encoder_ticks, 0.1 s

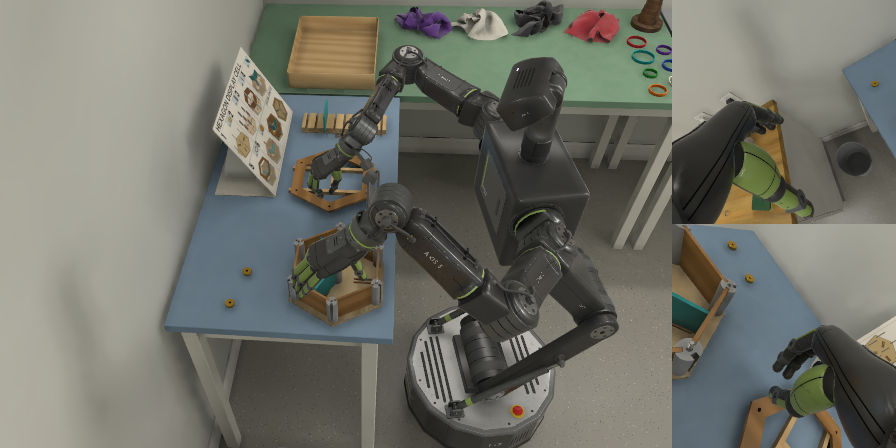R joints 101 55 -101 117 59 -65 59, 504 -199 976, 4 -5 -100, 98 17 3, 16, tips 15 31 124, 24 62 125, 6 62 125, -10 40 66, -21 39 59. L joints 125 50 -81 73 87 -98 23, 523 341 1286, -1 0 -100, -100 0 1, 96, tips 15 12 123, 21 -106 124, 4 -106 125, -13 -107 122, -28 -104 102. Torso joints 403. Base. Camera 549 1027 2207, -4 -67 -75, -100 9 -3
3192,2676,897,3380,2725,1309,2724,16,15,31,124,24,62,125,6,62,125,-10,40,66,-21,39,59,3473,2613,1127,2874,3035,938,2305,96,15,12,123,21,-106,124,4,-106,125,-13,-107,122,-28,-104,102,403,0,0,2048

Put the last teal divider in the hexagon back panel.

3193,2771,900,3377,2751,1332,2652,16,15,31,124,24,63,125,6,62,125,-10,40,65,-21,39,60,3474,2612,1127,2871,3035,937,2303,96,15,12,123,21,-106,124,4,-106,125,-13,-107,122,-28,-104,102,402,0,0,2048
